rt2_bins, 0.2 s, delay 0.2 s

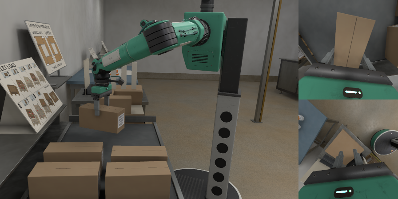R 656 -606 1159, 2 1 -100, -98 22 -1, 33. L 434 504 919, 0 1 -100, -2 100 1, 80. Base. Camera -124 1448 1267, 31 -91 -26, -94 -34 4

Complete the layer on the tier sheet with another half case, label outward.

0 128 128 128 128 128 128 179 129 82 137 128 130 100 101 128 128 128
